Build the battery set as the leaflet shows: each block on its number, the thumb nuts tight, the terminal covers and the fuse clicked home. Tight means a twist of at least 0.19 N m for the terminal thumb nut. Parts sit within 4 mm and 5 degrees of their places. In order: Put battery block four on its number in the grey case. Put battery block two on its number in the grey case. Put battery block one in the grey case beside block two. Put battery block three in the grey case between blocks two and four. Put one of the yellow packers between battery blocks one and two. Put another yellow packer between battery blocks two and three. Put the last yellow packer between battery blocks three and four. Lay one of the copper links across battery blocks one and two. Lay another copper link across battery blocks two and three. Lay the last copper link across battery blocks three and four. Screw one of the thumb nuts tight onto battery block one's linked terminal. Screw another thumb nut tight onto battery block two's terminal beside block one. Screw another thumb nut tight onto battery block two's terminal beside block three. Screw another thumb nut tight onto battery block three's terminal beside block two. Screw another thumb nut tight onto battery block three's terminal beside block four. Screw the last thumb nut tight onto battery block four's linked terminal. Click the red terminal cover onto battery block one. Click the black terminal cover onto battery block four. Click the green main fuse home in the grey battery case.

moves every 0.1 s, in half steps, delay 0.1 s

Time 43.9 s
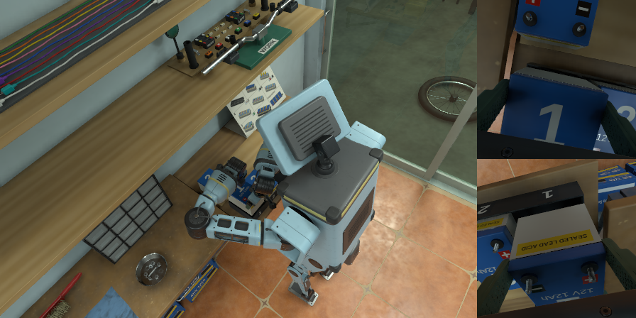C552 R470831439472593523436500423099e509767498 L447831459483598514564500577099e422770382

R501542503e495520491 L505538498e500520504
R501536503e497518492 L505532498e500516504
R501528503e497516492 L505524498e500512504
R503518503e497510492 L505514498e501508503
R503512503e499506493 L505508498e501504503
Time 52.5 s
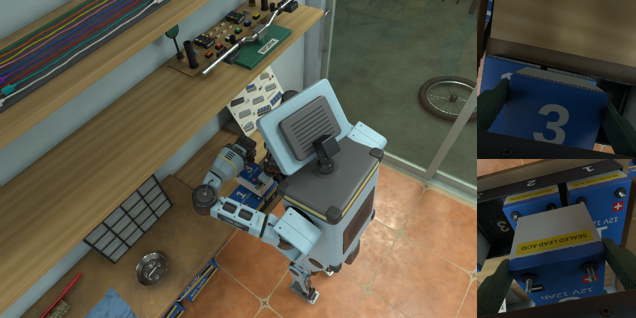C552 R483815456471593524436500423099e522756516 L461815475484598513564500577099e430759402

B500473500
B500469499
B499467499
R504490500 B499466500
B500466500
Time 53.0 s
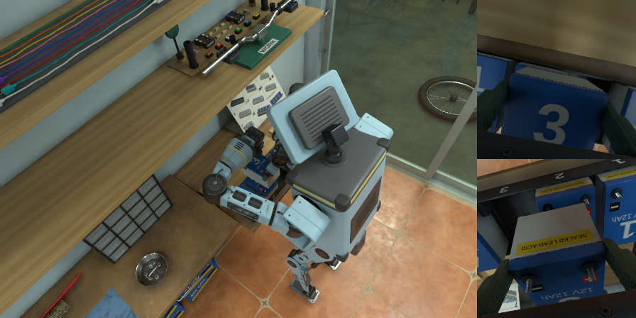C552 R493815468471593524436500423099e532756528 L471815487484598513564500577099e440759414

B500468500
B500472500
B500476500
B500481500
B500487500
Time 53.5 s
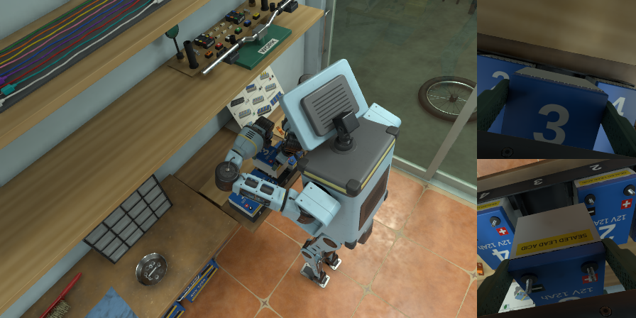C552 R504815481471593523436499423099e543756541 L482815500484598513564500577099e451759427

hold
hold
hold
hold
hold
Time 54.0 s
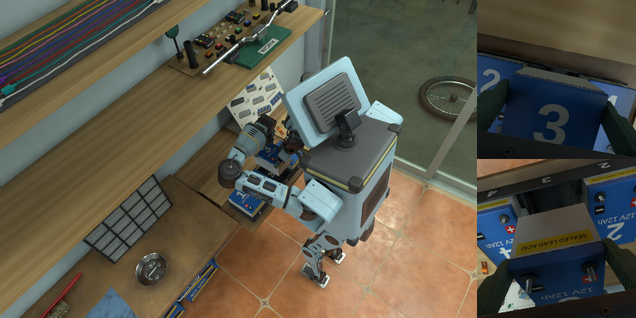C552 R506815483471593524436500423099e545756543 L484815502484598513564500577099e453759429

hold
hold
hold
R504504495500500500500 L504504495
R506522496 L506522496
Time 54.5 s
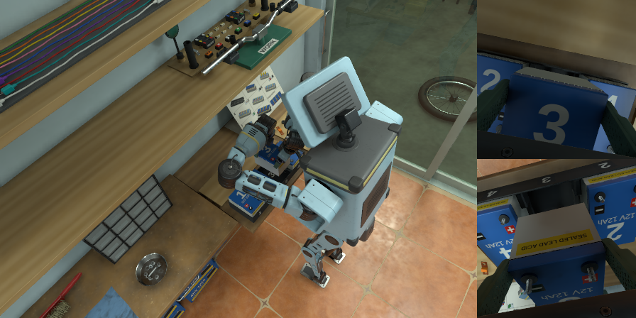C552 R506815483471593524436500423099e545756543 L484815502484598513564500577099e453759429

R508538497 L507536499
R504540500 L504538500
R505536498502500501500 L505534498
R504526495 L504524495
R504508495 L504506495
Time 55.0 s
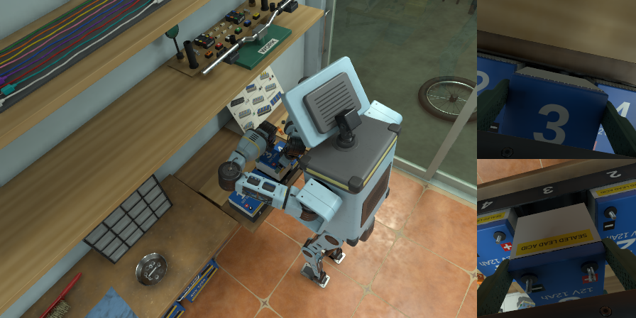C552 R507828483471593523436500423099e543763543 L484827503485598513564500577099e452766430

R503494497
L504486500
hold
hold
L503486497
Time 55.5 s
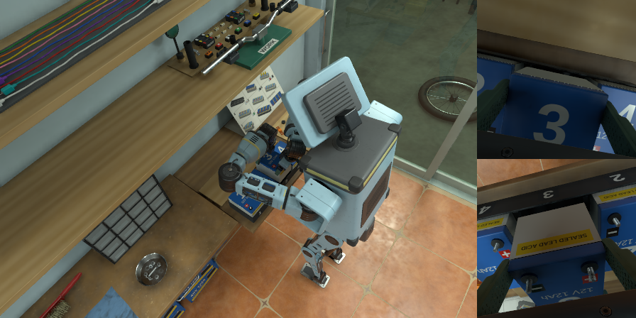C552 R507830483472593523436500423099e543764543 L485830503485598513564500577099e452768430

L504486495
R503488497 L505484493
L507484494
hold
hold
R501508503 L505504498502502501500
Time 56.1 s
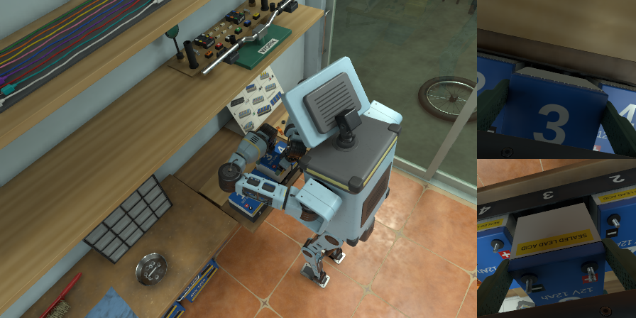C552 R507830483471593523436500423099e543764543 L485830502484598513564500577099e452768430

R500526504503502503500 L506524500503502503500
R501540503 L507538499e501520507
R501540503 L505538498e500520504
R502536501 L506534496e500518504
R502524501 L507522494e501512503
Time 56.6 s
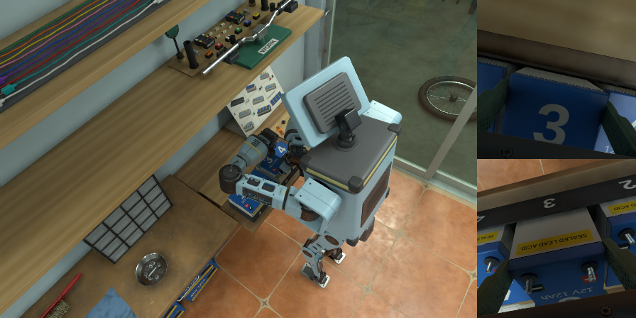C552 R507840483471592524436500423099e541770542 L485840503483598514564500577099e452773431

R502514501 L507512494e502506501
R502510501 L507508494e502504501
R502502501 L507500494e500502500
Le500496500
L504490495
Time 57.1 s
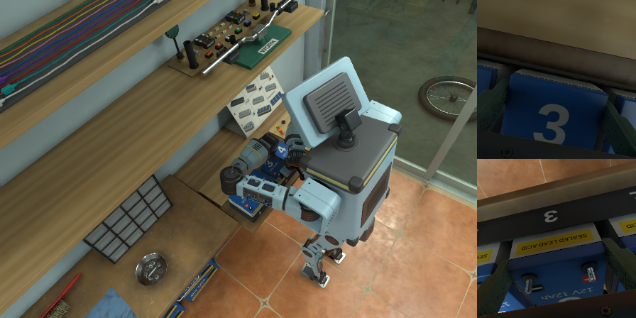C552 R507847483471592524436500423099e541774542 L485846503483598514564500577099e452777432

hold
R499502502502500501510 L503500497500500500510
R499502502502500501505 L503500497500500500505
R502504501
L502504496
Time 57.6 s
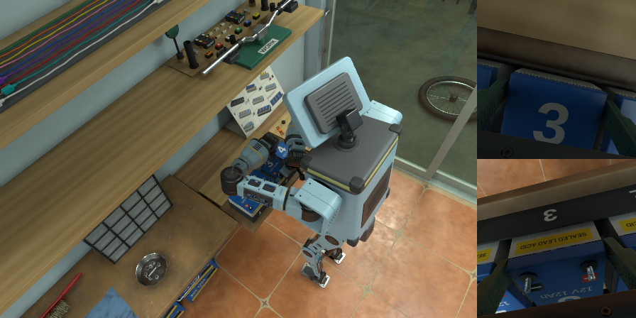C552 R507847483470592525436500423104e541774541 L485846503483598514564500577104e452777432

R500496500 L501500498
R500474500 L499486497
R501448503e507464505 L499470497e499476497
R504428512500502500500e517450516 L499462497
R508424529498502499460e531450530 L500460496
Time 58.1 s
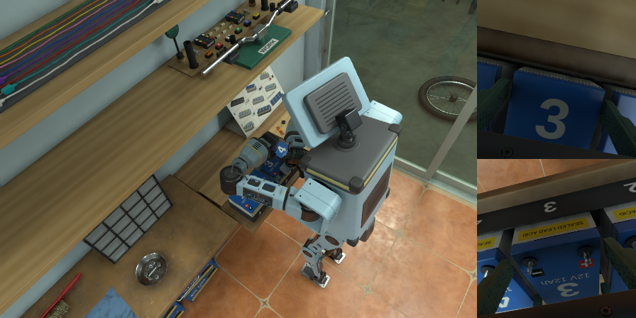C552 R507840484471592525436500423104e541771542 L485843502483598514564500577104e452775432

R514450562498506499460 L495454491
R521480591496508498460 L493450486
R527494604496510498460 L488454476499498497500
R529496605496510498465 L484464465
R532496602496510498500 L479472455499498497500
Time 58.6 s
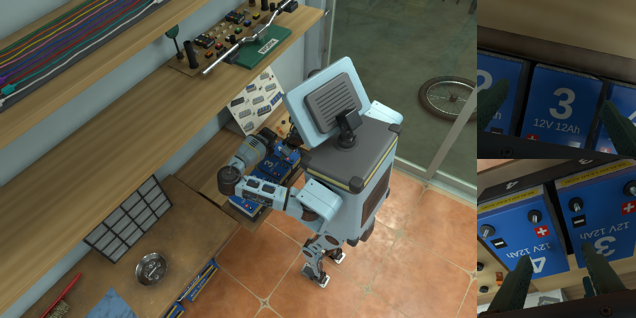C552 R512831505473593524431498428050e557764558 L483831498485598513563499577104e450768427

R537496599496510498500e603496559 L475478449497498497500
R543496597496510498500e606496547 L474482446497496497500
R548496595497512497500e609502540 L475484445497496497500
R551496592497512497500e612504533 L477484445497498497500
R555498589496510498500e613508524 L475488445497498497500
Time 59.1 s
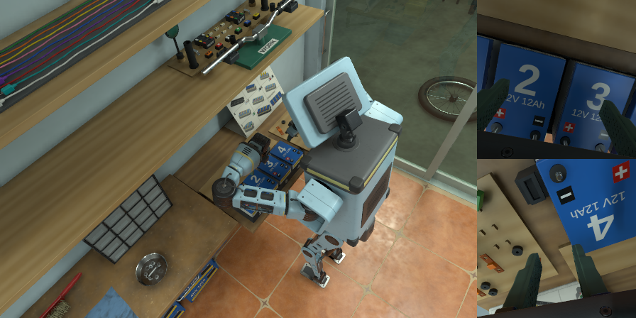C552 R524831532478595522424497435036e586765573 L476826483487599511561499579104e446766411

R560496587496510498500e615510514 L475488445497496497500
R565494585496512498500e617512504 L475484445497496497500
R571496581497512497500e614512496 L475484445497498497500
R574498578497512497500 L475488445497498497500
R577496572497512497500 L474488446497496497500
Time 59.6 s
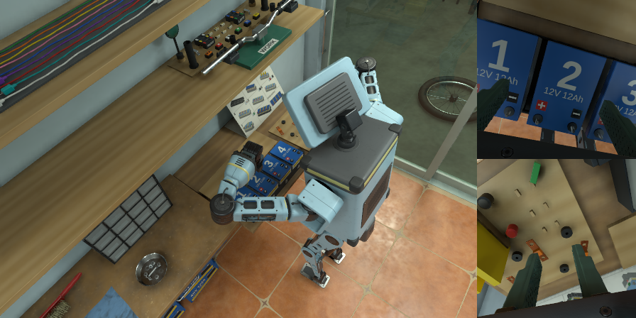C552 R542831555482596520418496443036e618768576 L469823468491599509559499580104e445766394

R582494568497512497500 L472484446497496497500
R587498563497512497500 L475486445497498497500
R589498558498512499500 L477486445497498497500e515498441
R591498552499512497500 L475486445497496497500e517498442
R594498549497512497500 L474486446497496497500e519502443
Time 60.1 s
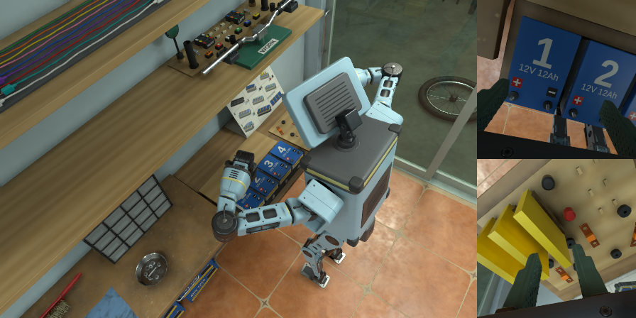C552 R566830573486597520412497453036e648775568 L462819453494600506557499582104e448767376

R596498545497512497500 L474488446497496497500
R597496542499512497500 L473486444497496497500
R600500534499510497500e568532435 L475490445495498496500
R602498531497510497500e561532434 L474486446496498498500
R603496527497510497500e556530432 L474486446496496498500
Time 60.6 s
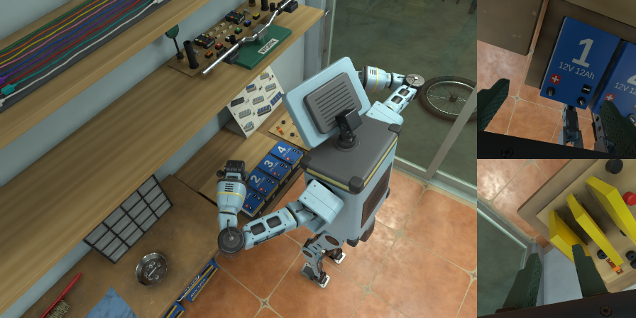C552 R593830584491598518407498463036e669782551 L455816438497600503555499584104e453769361

R602494524499510497500e549524433 L476484447497496497500
R598502518499510497500e538522438 L480494453
R590498517499510497500e531516446 L481490462498498499500
R577500512499508497500e523512455 L484492470
R557498508499506497500 L486492475498498499500
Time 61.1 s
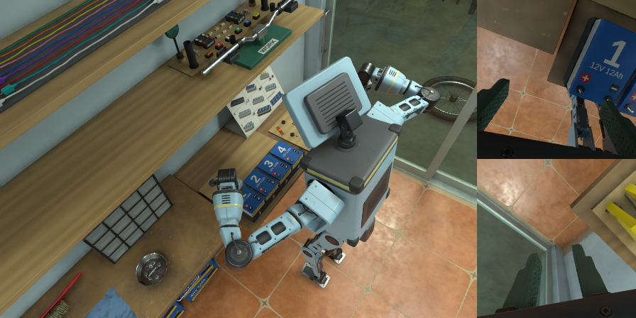C552 R620829589494598517404499472036e681789534 L449813425499600501552500585104e460771350

R533500505 L492496484
hold
hold
hold
hold
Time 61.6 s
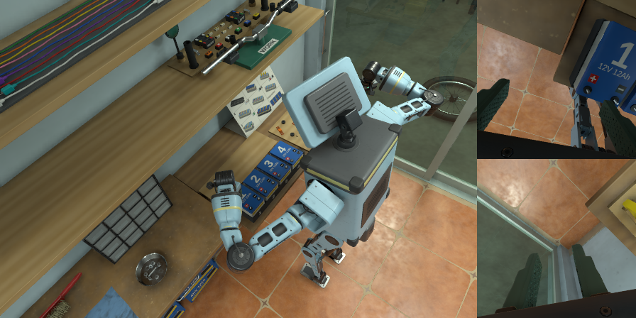C552 R626829590495599516404500473036e684789529 L448812422500600500552500586104e461772347

hold
L499500502
L497502503
hold
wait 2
B498500503
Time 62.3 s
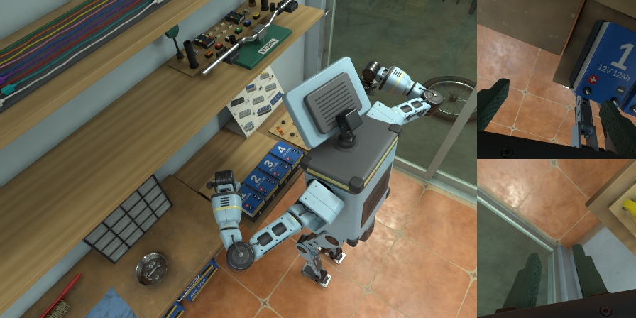C552 R626829590496599516404500473036e684789529 L448812423500600500552500586104e461772348

B494501512
B487502526
B480503539
B474504550
B469504560
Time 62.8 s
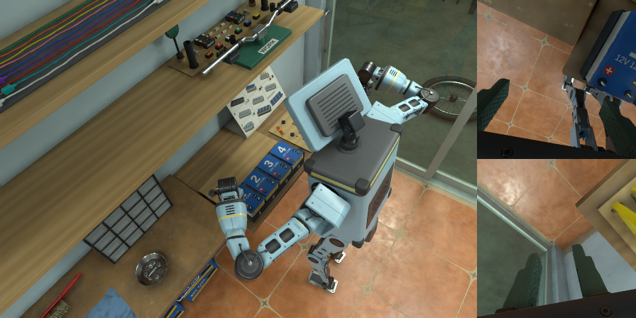C552 R619829590494599516406500467036e681789534 L453813411500600500546500589104e472772337

B465504568
B463504572
B462504574
B463503574
B464503570
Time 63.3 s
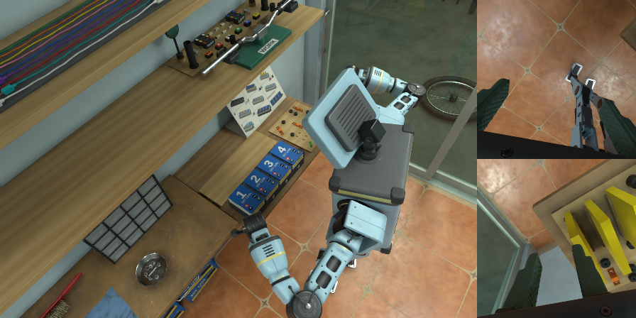C552 R595829585491599514417500444036e669789546 L479812369500600500521500598104e516772302

B467504564
B471504557
B477503546
R497500501 B483502535
B490501522
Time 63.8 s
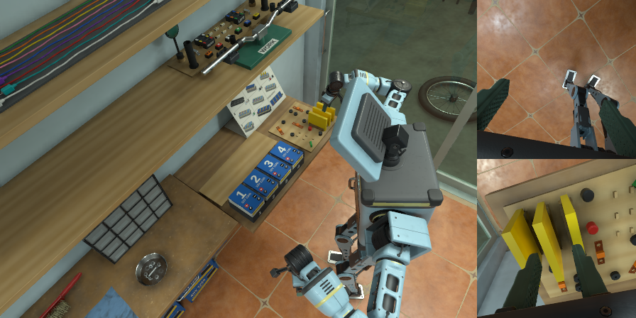C552 R575828575487599512433500426036e655789555 L513812338499600500498500600104e564772282

L497500503 B496500509
hold
hold
hold
hold
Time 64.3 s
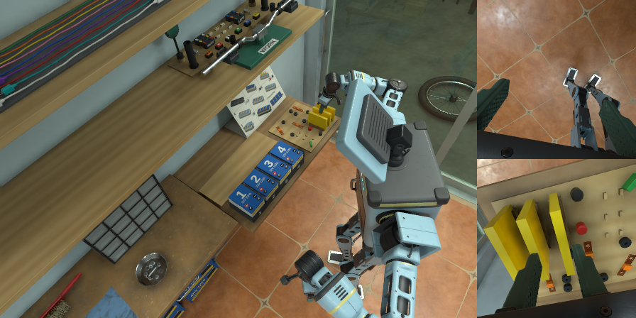C552 R571829573487599511435500424036e653789556 L518812335500600500494500600104e571772280

hold
hold
hold
R494516500
R489532500
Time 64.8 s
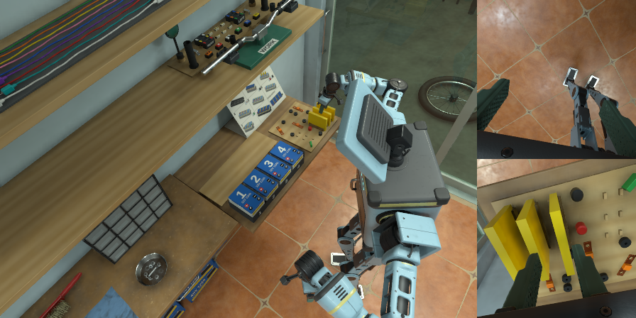C552 R571829573487599511435500424036e653789556 L518812335500600500494500600104e571772280

R487542501500498500500
R487548501
R489542500e495504502
R495530502e497506501
R497516501
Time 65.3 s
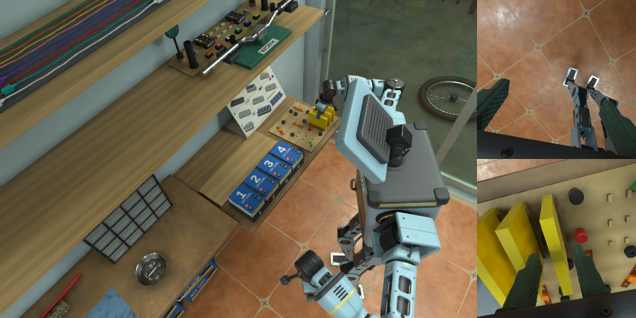C552 R568840574487599511436500423036e651789557 L518813335500600500494500600104e571772280

hold
hold
hold
R500498500500500500464
hold
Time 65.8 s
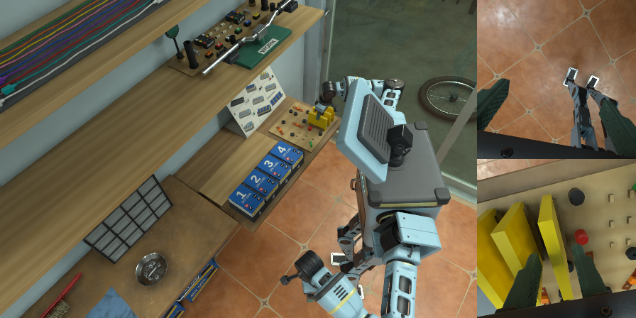C552 R567842574487599511436500423036e651789557 L518812335500600500494500600104e572772280

hold
hold
hold
hold
R500488500
R500466500
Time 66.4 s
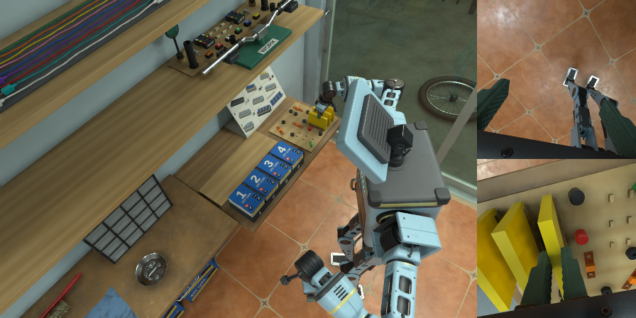C552 R567841574487599511436500423013e651789557 L518812335500600500494500600104e572772280

R500452500
R500450500
R500462500e495504502
R500482500
hold
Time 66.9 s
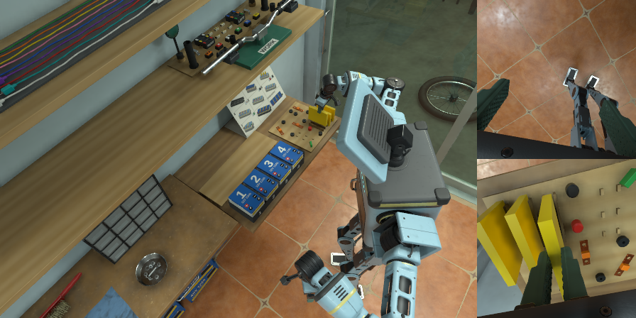C552 R567830574487599511436500423013e650789558 L518812335500600500494500600104e572772280

hold
hold
R488484487
R473464470
R457452452
R445448439
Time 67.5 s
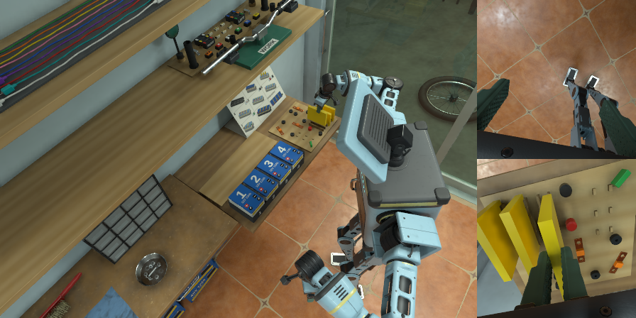C552 R565826571487599511436500423013e647788559 L518812335500600500494500600104e572772280

R437456427
R434470424
R432484423
R428494421500500500500
R428498421
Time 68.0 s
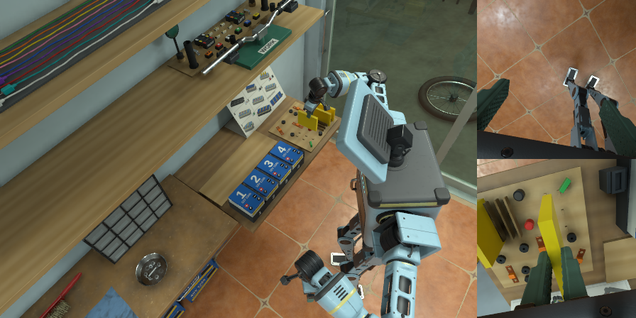C552 R547817551487599511436500423013e626780567 L518812335500600500494500600104e571772280

R431500420
R431500420
R428500421e393466487
R426498421
R428496421
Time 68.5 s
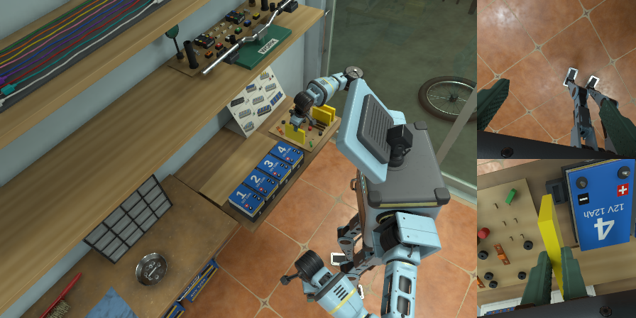C552 R527817529487599511436500423013e597772567 L518812335500600500494500600104e571772280

R431500420500500500500
R430500422
R428500421
R428500421
R429500419e416484436
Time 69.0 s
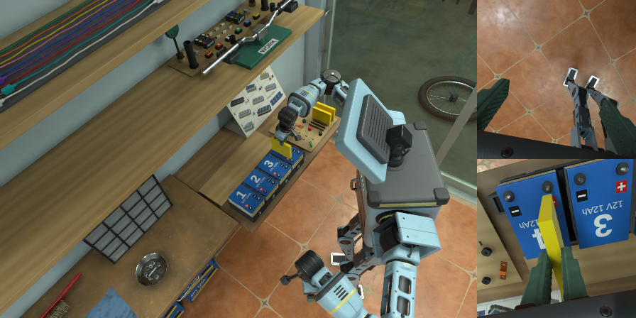C552 R507817508487599511436500423013e569765556 L518812335500600500494500600104e571772280

R430498422e422484432
R428498421e426488427
R428502421e430496422
R428498421e436496418
R429498419499500502500
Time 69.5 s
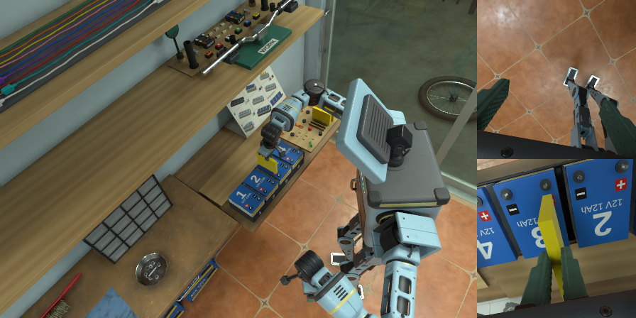C552 R488817486488599511436500423013e547762536 L518812335500600500494500600104e571772280

R430502422
R431498425
R445498439
R461498458
R478498480
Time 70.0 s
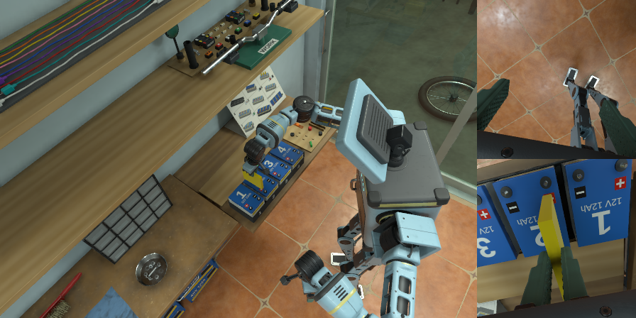C552 R470817465488599511436500423013e533763511 L518812335500600500494500600104e571772280

R493500495
hold
hold
hold
hold
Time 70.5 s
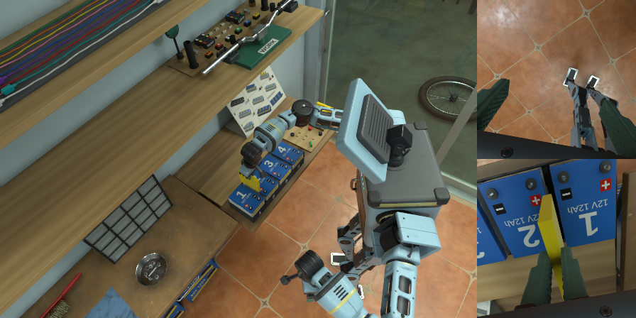C552 R467817463487599510436500423013e532764507 L518812335500600500494500600104e571772280

R498512499500502500500
R495524496499502502500
R497526497
R498524499e500504500
R499532502
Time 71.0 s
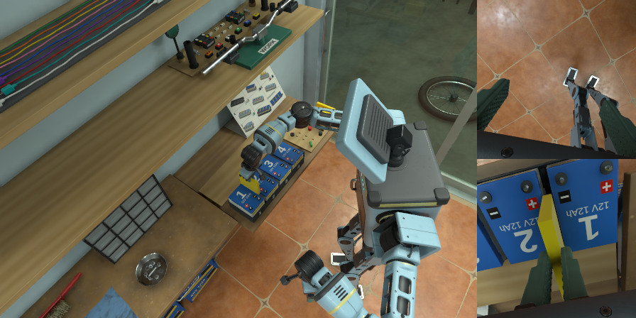C552 R466821462486599510435499424013e532766507 L518812335500600500494500600104e571772280

R500546500
R500568500
R500576500
R500564500
R500544500
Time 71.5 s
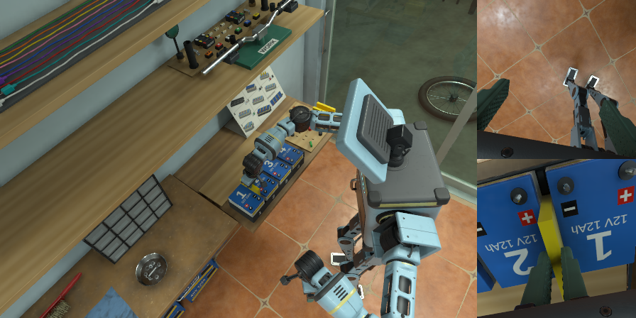C552 R466837462486599510435499424013e531773507 L518812335500600500494500600104e571772280

R500528500
R500522500
hold
R500510500
hold
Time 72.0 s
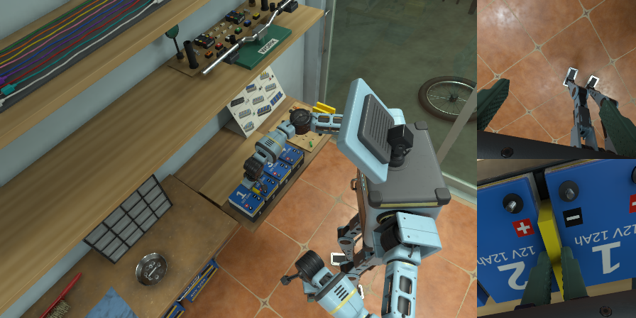C552 R466842462486598510435499424013e531777507 L518812335500600500494500600104e572772280

hold
R500506500
R500502500
hold
R500502500500500500512
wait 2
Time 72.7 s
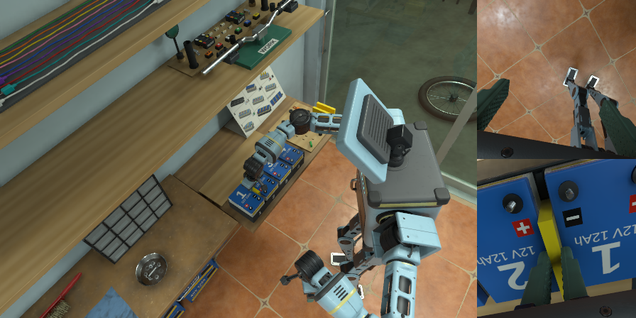C552 R466842462486598511435499424013e531777507 L518812335500600500494500600104e571772280

hold
R502494501
R505476504e503478508
R512454513500502500512
R532448537
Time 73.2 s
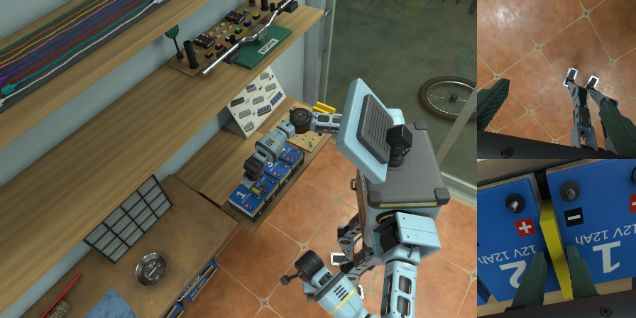C552 R467840463486598511435499424025e531775508 L518812335500600500494500600104e571772280

R556456559
R569472575
R573490581501498498500
R575500582e559492593
R575502580e564492586
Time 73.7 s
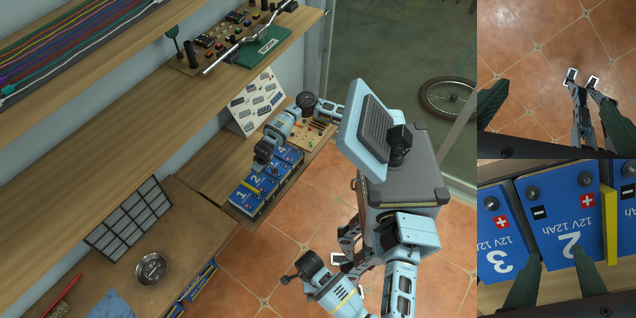C552 R481830479486598511435499424037e541769529 L518812335500600500494500600104e572772280

R575502580e572498583
R573500581e577502577
R575502582e583506572
R575502580e590508567
R574500579e594510560
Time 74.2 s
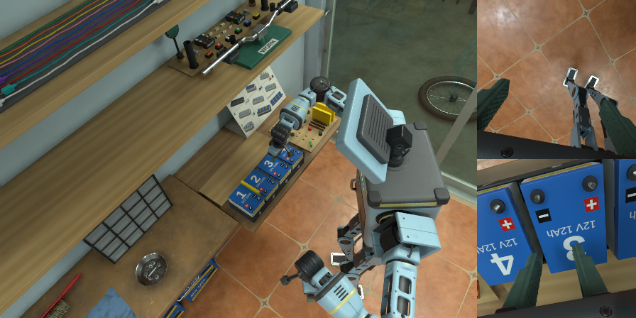C552 R502830501486598511435499424037e561769551 L518812335500600500494500600104e571772280

R572500579e600512556
R572504579e603516548
R573502581
R573500581
R574500579501498498500
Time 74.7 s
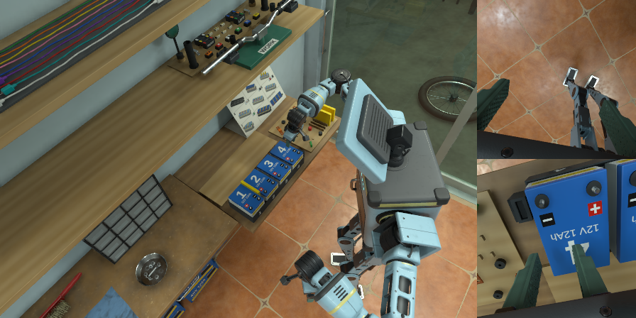C552 R522830523486598511435499424037e589773565 L518812335500600500494500600104e572772280

R572500579
R571500581500500500500
R573502581
R574502579
R572500579e603532479
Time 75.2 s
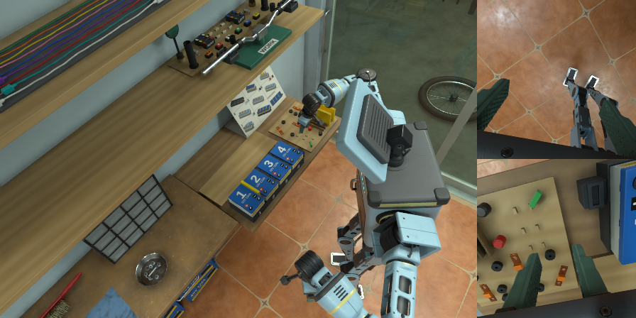C552 R542831545486598511436499423037e621779567 L518812335500600500494500600104e572772280

R572500579
R572500579500498500500
R572500579
R572502579e567516467
R568500577e553516470
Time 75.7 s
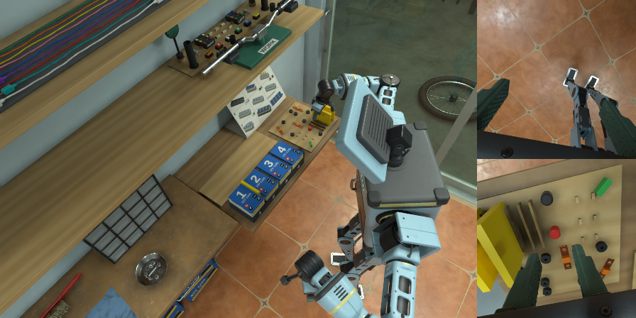C552 R563830566486598511437499423037e647786560 L518812335499600500494500600104e571772280

R556500564e540512475
R540502544
R521500524
hold
hold
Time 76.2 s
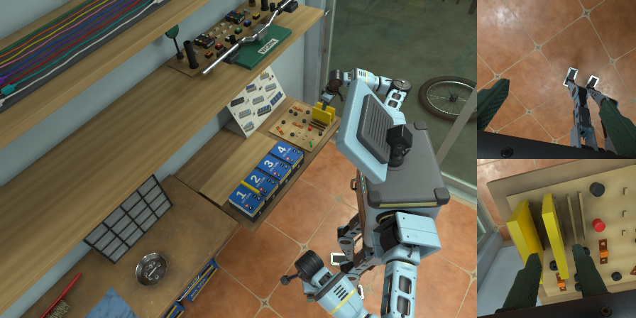C552 R576831581486598511437500423037e657788554 L518812335500600500494500600104e571772280

hold
hold
R497514503
R493528506
R493538506
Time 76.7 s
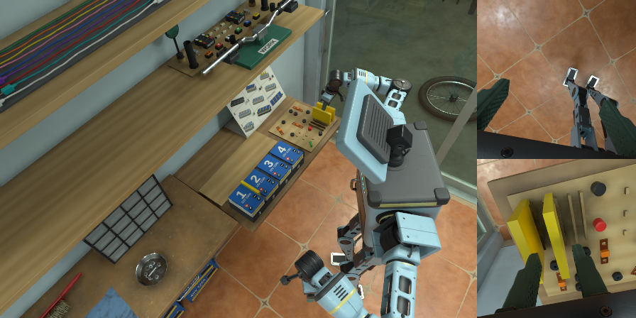C552 R576832581487598511437500423037e656788554 L518812335500600500494500600104e571772280

R493542506
R493538506e495508502
R496528505
R497514501
hold
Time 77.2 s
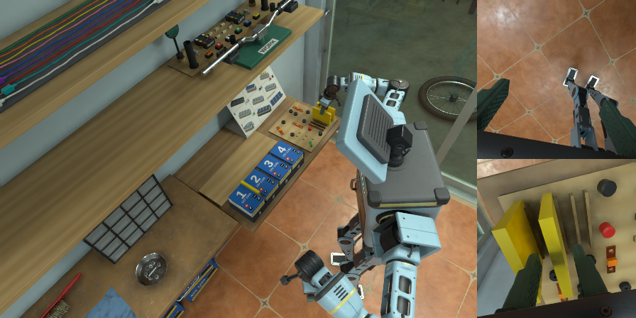C552 R574842583487598511437500423037e655789555 L518812335500600500494500600104e571772280

hold
R500500500500500500464
hold
hold
hold
